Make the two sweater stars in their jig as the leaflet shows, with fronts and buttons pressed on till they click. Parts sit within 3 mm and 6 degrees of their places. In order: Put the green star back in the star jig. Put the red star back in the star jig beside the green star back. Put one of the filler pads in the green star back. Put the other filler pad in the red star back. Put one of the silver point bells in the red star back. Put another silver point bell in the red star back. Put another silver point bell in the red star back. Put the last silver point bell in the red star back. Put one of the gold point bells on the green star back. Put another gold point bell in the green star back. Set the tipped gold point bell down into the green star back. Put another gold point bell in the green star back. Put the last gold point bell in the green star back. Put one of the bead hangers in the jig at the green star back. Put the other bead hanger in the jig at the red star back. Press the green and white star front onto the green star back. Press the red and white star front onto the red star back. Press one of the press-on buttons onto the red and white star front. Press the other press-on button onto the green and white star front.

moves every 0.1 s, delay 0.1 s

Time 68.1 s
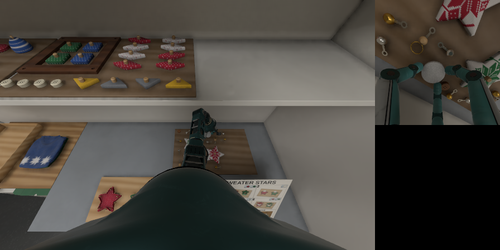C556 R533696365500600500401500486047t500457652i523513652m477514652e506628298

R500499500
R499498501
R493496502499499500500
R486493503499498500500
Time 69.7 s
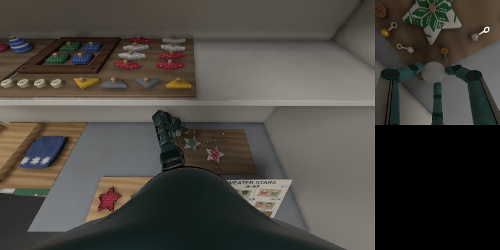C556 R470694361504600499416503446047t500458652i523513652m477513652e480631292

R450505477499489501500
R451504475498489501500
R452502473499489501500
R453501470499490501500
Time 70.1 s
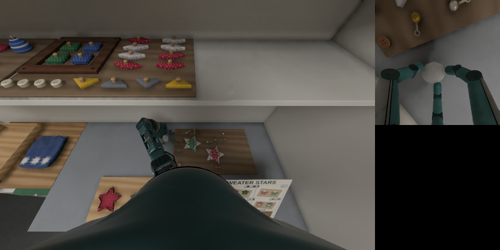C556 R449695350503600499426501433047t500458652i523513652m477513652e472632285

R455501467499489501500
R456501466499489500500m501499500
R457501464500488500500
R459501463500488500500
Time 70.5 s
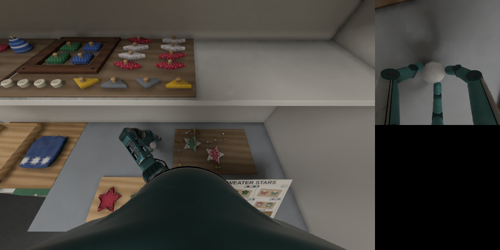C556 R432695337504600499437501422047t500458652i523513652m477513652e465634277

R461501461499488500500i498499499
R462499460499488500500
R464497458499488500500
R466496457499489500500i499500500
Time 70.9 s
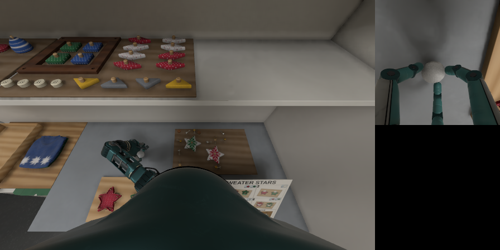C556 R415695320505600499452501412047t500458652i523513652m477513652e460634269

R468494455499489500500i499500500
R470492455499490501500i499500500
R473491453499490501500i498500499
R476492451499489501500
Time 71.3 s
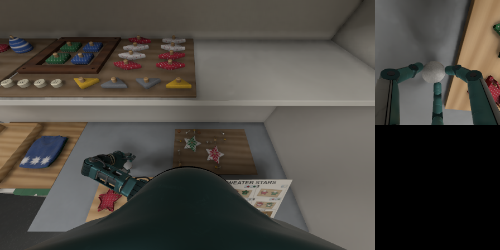C556 R401692297504600499468501405047t500458652i523513652m477513652e456634260

R479494449499489501500
R481496448500489502500i499500500
R483499449500488502500i499500500
R486501451500488502500i499500500
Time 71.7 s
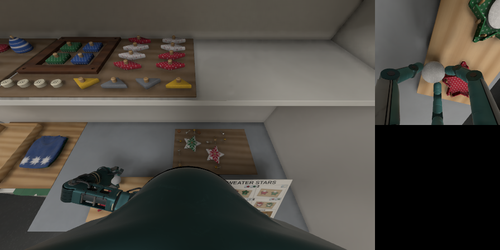C556 R394690278502600500483501402047t500458652i523513652m477513652e454635251

R489503456499489501500i498500500
R492504463499490501500
R495504473499493501500
R498503482500495501500
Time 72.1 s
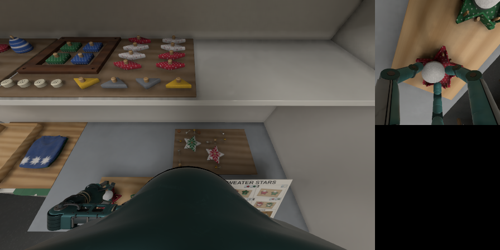C556 R390692261501600500498500400047t500458652i523513653m477513652e455636244

R499501491
R499500496499499500500
hold
hold
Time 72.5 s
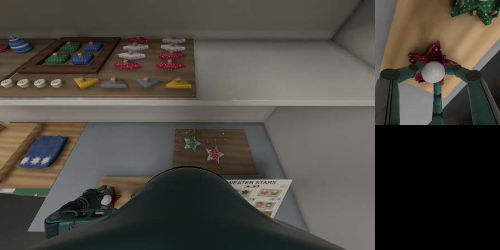C556 R389692259501600500499500400047t500458652i523513653m477513652e455636243

hold
R499503500500500501500t500501500
R499507500501501501500i499500500
R500508500m501500500
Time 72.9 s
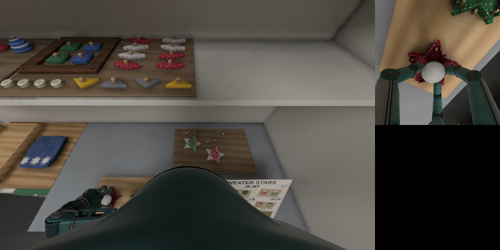C556 R389694259500600500499500400047t500458653i523513653m477513652e455636243

R500507500
R500507501t500500499
R500506501i499500499
R500503500
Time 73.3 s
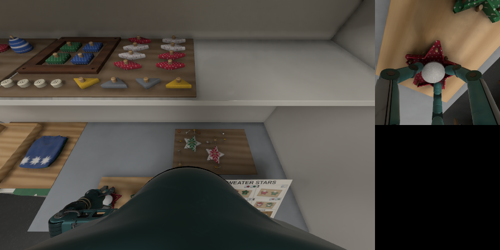C556 R389697260500600500498500400047t500457652i523513652m477513652e455636243

R500502500
Rt500500501
hold
hold
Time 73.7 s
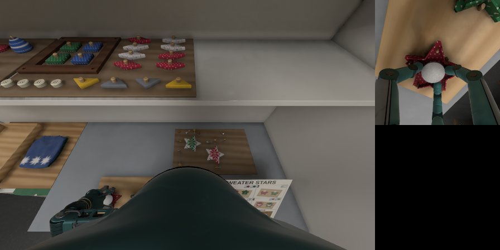C556 R389697260500600500498500400047t500457653i523513652m477513652e455636243

Rt500499500
hold
hold
Rt500499500
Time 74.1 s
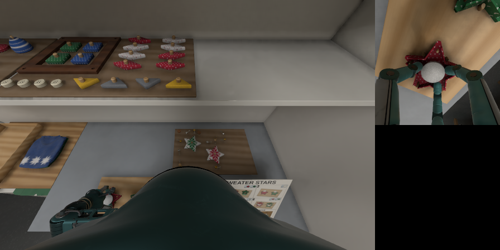C556 R389697260500600500498500400049t500455653i523513652m477513652e455636243

hold
Rt500499500
hold
Rt500499500
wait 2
R500494500t500499500
R500488500
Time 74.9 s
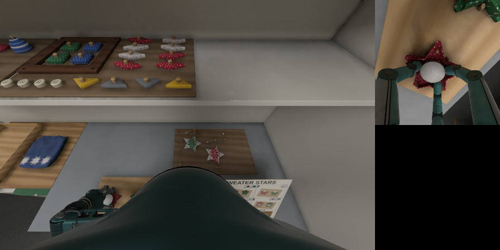C556 R389695259500600500498500400049t500453653i523513652m477513652e455636243

R500488500
R500493500t500499500
R500497500
Rt500498500
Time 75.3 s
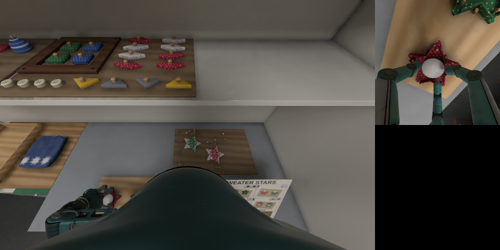C556 R389693259500600500498500400050t500453653i523513652m478513652e455636243

R500499500
Rt500498500
R501499502500501500500t500503500i499499501m502499500
R501498510499505501500t500509500i497498501m504498500
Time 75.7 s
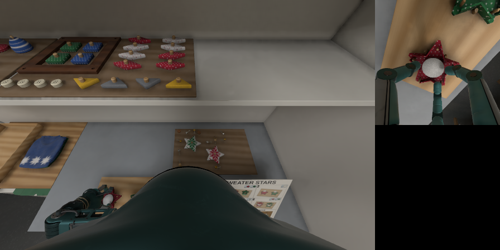C556 R389692260500600500498500400050t500451653i523513652m478513652e455636243

R502495521498511501500t500512500m504498500
R505490537496521502500t500512500i496498500
R508488551494531504500t500512500
R511491558493537505500t500512500
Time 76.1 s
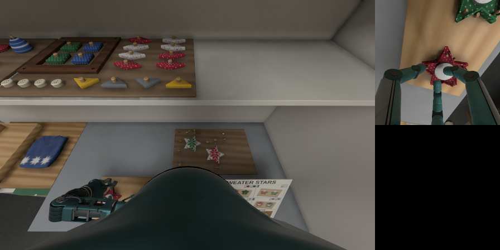C556 R391689274495600495469494405034t500466653i519511653m482511652e454635251

R513495559494539506500t500513500
R516500557495541506500t500500499i498499499m502499499
R519504555495542506500t500502500i499500500m501500500
R521506554496542506500t500502500i499499500
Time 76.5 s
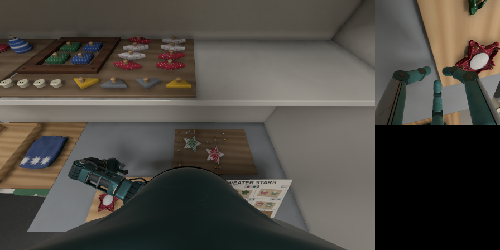C556 R397689299482598493422481441028t500474652i517510652m483510652e454632265

R524507553497542507500t500504500
R527507552498541507500i501500500
R529506552499540507500t500502500
R532503551500539507500
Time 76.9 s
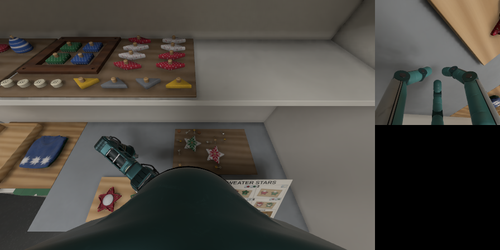C556 R408691322471595505404471497025t500478652i518510652m482510652e459631276

R534501550501538507500
R537500548501538506500
R539499546500538506500
R542498543499539505500
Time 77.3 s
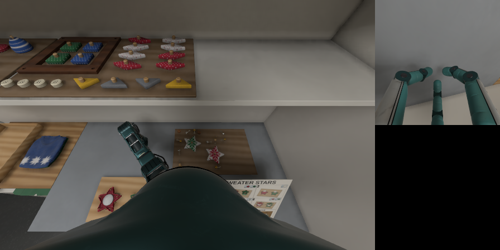C556 R426691345470592525425461554025t500479652i518510652m482510652e467630286

R545499539498539504500
R549499534497539504500
R552500530497540504500
R554500525496540505500
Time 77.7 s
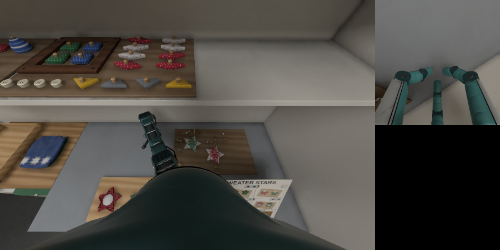C556 R445691358481592534464461585025t500479652i518510652m482510652e477629293

R555499521495540505500
R556498517493541506500
R556496513492541506500
R557496509491540505500
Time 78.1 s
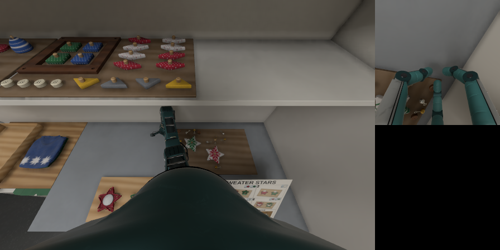C556 R473690366495595532530471591025t500479652i518510652m482510652e489628298

R558495505489540505500
R559496499488539505500
R560497495487538505500
R560499490487537504500
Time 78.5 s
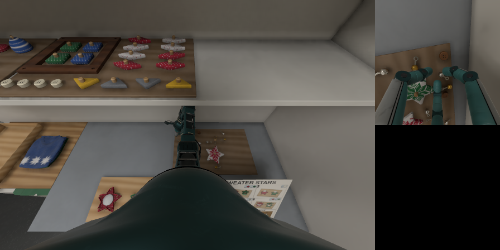C556 R495689365501599517573488567025t500479652i518510652m482510652e502625302

R560501487488536504500
R559505484491533503500
R556508482494530502500
R549510482496525501500
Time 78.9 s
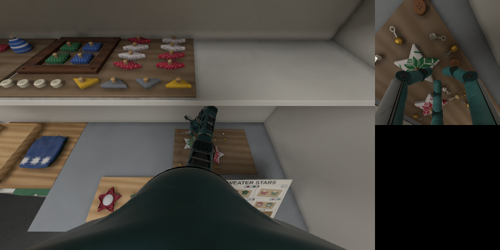C556 R523691357500600501598500520025t500479652i518510652m482510652e516625299

R541510484498520500500
R529508487499514500500
R519506491500509500500
R510503496500504499500
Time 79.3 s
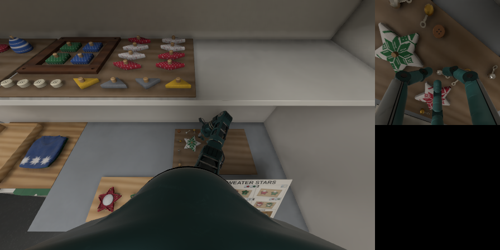C556 R534694352499600500600501502025t500479652i518510652m482510652e523627294

hold
hold
R499500500500500500500
hold
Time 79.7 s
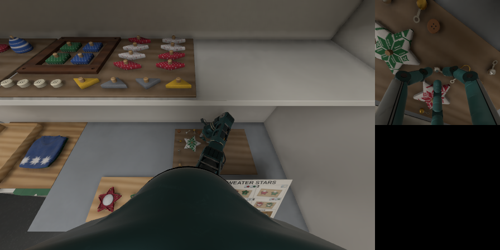C556 R535695352500600500600500501025t500479652i518510652m482510652e523627294

R500500500
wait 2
R500507500
R500514499
R500515498
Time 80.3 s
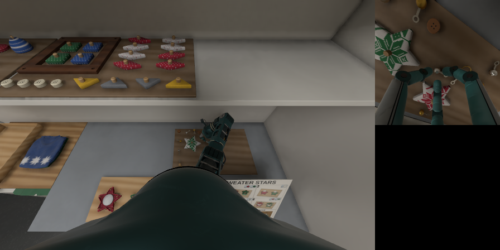C556 R535698352500600500600500501025t500479652i518510652m482510652e523627294

R500512499501501500500
R500508500
R500505500
hold
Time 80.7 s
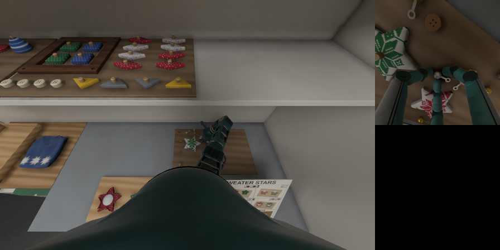C556 R535702352500600500600500500025t500479652i518510652m482510652e524626295

hold
Rt500503500i498499500m502499500
Rt500505500i496498500m504498500
Rt500505500i496498500
Rt500505500i496497500m504498500
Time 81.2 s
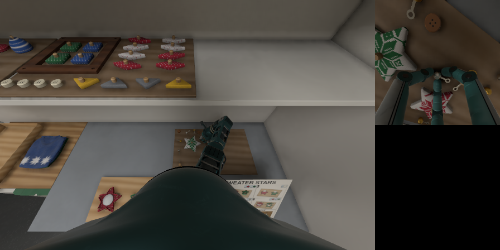C556 R535702352500600500600500500017t500484653i515509653m485508652e524626295

Rt500505500i496497500m504498500
Rt500501500i498499500m502499500
Rt500503498i495497497m504498497
Rt500506496i491495495m508495495
Rt500509495i489494493m511494493
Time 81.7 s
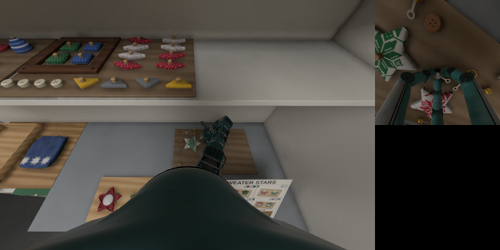C556 R535702352500600500600500500013t500485652i513508652m487508652e524626295

R500497500m510494495
R500492500
R500487500i490494495
R500485500
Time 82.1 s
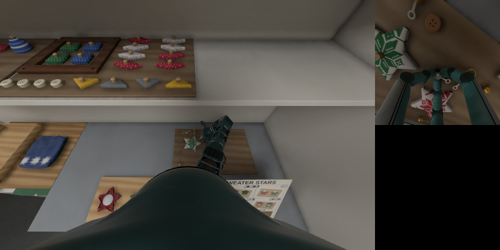C556 R535699352500600501600500500012t500486652i513507652m487507652e523627294

R500487500
R500491500
R500495500
hold
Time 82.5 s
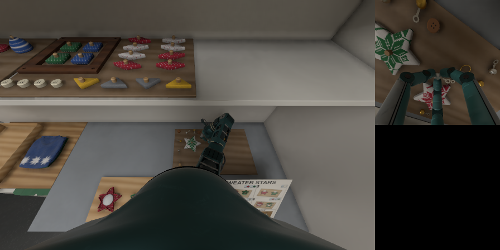C556 R535694352500600500600500500012t500486652i513507652m487507652e523628293

hold
hold
R496499501499499500500t500507497i491495495m508495495
R491498502499498500500t500506497i492495496m507495496
R479495504498496500500t500505498i493496497m507496497
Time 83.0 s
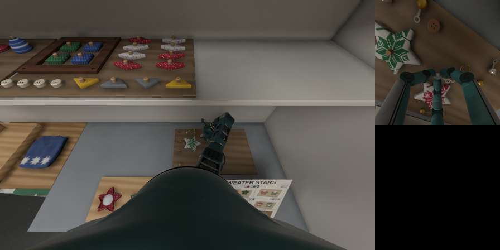C556 R533694352500600500600500501013t500486652i513507652m487507652e522628294

R466493507497494501500m506496497
R452491508496491501500i494496497m506496497
R442491508496490500500t500505498m506496497
R437495506497490499500m505496497
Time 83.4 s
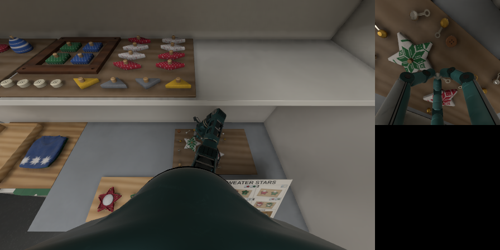C556 R514690355500600494599501513013t500486652i513508652m487508652e513627298

R435499503498490498500
R434504499499491498500i494496497
R435507496501492498500i495497497
R437509491502492498500
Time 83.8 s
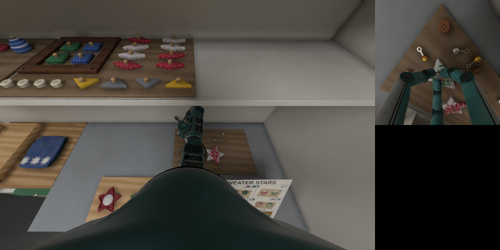C556 R489691356504600493597498525013t500486652i513508652m487508652e499628298

R437509488502492498500
R437508484501492499500
R438505480501492499500
R440503476500492500500
